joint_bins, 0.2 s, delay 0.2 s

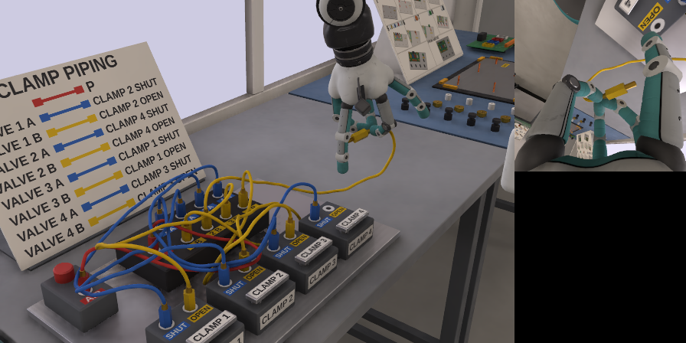R joints -11 23 126 -25 44 52, 442 1 163, -11 -32 -94, 94 -35 1, 0, tips 0 -7 131, 90 -29 145, 5 7 131, -6 6 132, -89 -29 145. Torso joints 802. Base. Camera -2 843 558, 57 -69 -45, -77 -64 -1

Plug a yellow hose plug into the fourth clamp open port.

119 143 134 102 112 146 0 128 128 128 128 128 128 128 128 128 128 128 128 128 128 128 128 128 128 128
